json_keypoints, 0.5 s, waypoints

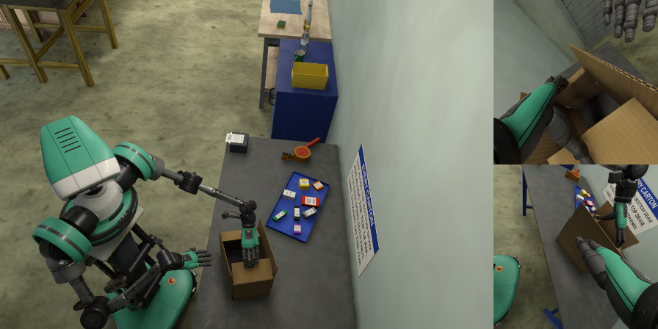R 374 -7 1049, -8 -10 -99, 47 87 -13, 30, tips 55 104 75, 26 144 97, 5 153 102, -17 142 101, -40 123 85. L 558 190 1004, 2 -1 -100, -47 88 -2, 96, tips 14 36 106, 21 -132 105, 4 -132 107, -13 -131 105, -30 -124 85. Base. Camera 819 -485 2457, -25 60 -76, 91 41 3
{"right": {"points": [383.8, 5.3, 1168.0, 362.7, -28.6, 1052.1, 386.1, 14.8, 1045.8], "thumb": [55.4, 103.8, 74.7], "index": [26.4, 143.6, 96.7], "middle": [4.5, 153.4, 101.8], "ring": [-17.2, 141.8, 101.5], "little": [-40.0, 122.7, 85.0]}, "left": {"points": [556.1, 191.9, 1124.2, 530.7, 241.2, 1003.0, 585.7, 139.1, 1005.5], "thumb": [14.1, 36.5, 105.9], "index": [20.6, -131.7, 105.4], "middle": [3.8, -132.4, 106.5], "ring": [-12.7, -130.8, 104.8], "little": [-30.4, -124.1, 84.6]}, "base": [0.0, 0.0, 0.000]}

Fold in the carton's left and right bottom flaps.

{"right": {"points": [380.9, 6.2, 1168.0, 359.6, -27.7, 1052.1, 383.9, 15.9, 1045.8], "thumb": [56.1, 103.7, 74.2], "middle": [4.0, 153.5, 101.4], "ring": [-18.0, 145.6, 96.7], "little": [-40.2, 122.5, 84.9]}, "left": {"points": [554.0, 194.6, 1086.2, 527.3, 244.0, 965.4, 582.2, 141.9, 967.1], "thumb": [16.0, 36.6, 106.6], "index": [20.7, -126.3, 109.2], "middle": [3.8, -128.2, 109.7], "ring": [-12.9, -130.0, 104.8], "little": [-30.6, -125.0, 83.3]}, "base": [0.4, 0.3, 0.001]}
